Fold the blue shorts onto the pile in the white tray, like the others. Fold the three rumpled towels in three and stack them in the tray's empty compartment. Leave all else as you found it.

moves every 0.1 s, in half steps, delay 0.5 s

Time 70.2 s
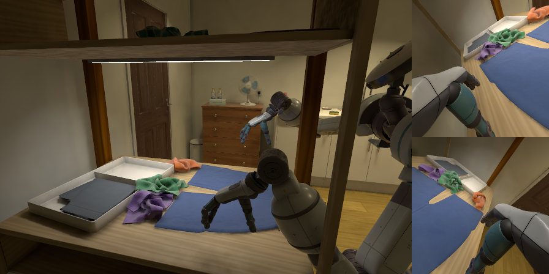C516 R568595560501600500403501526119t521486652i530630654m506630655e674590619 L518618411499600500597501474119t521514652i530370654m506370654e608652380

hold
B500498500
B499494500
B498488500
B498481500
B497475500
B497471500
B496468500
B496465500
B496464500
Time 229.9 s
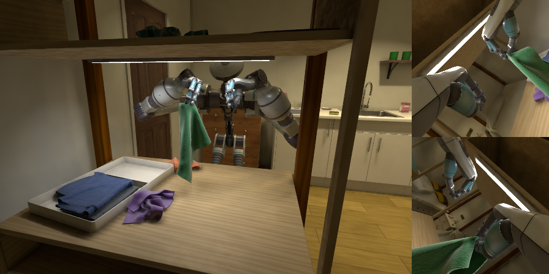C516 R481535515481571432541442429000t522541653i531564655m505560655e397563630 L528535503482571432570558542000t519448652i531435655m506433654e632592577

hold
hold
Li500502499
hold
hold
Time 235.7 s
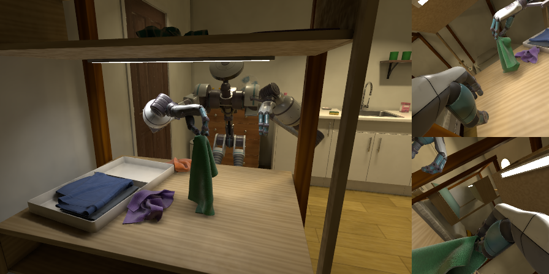C516 R498564480539569440579441483000t523542653i531564655m505560655e420578613 L573576542495598480525521595045t521474653i530409655m506410655e667602605

hold
R501498501
hold
hold
hold
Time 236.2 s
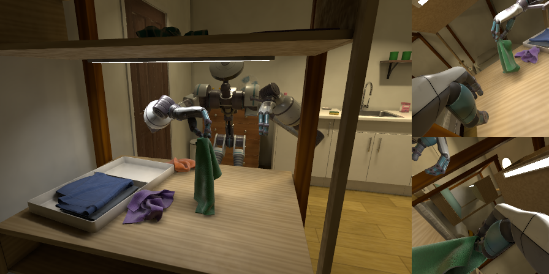C516 R498565481539570440579441483000t523542653i531564655m505560655e419578613 L573576542495598480525521595045t521474653i530409655m506410655e666602605

hold
hold
R511516512501500501500
R523532522504500504500
R530542530507500505500
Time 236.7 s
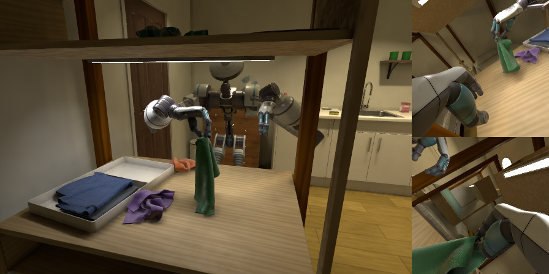C516 R499565481539570440579441483000t523542653i531564655m505560655e419578613 L573576542495598480525521595045t521474653i530409655m506410655e666602605

R529540528507500505500
R527544529506498503500e487506512
R529542528506498503500e488504511
R530540530506500503500e491506508
R530540530507500505500e494510508
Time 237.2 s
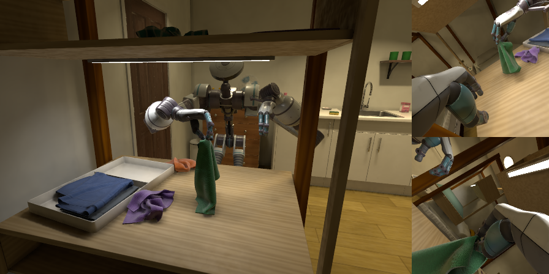C516 R502570485538572442580444482000t523542653i531564655m505560655e417580615 L573576542495598480525521595045t521474653i530409655m506410655e666602605

R529540528507500505500e494510508
R529542528507498505500e495508507
R529542528506498503500
R529540528506500503500
R530542530508500503500
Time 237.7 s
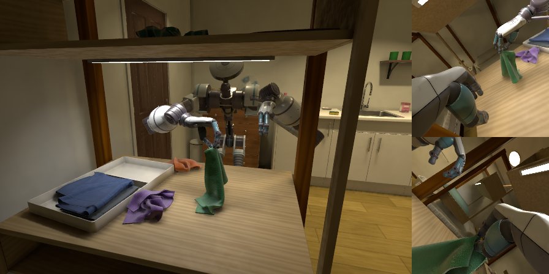C516 R510581493535577446582447479000t523542653i531564655m505560654e415582618 L573576542495598480525521595045t521474653i530409655m506410655e667602605

R529540528507500505500
R529540528507500505500
R529540528506500503500e497502503
R529540528506500503500
R527540527507500505500
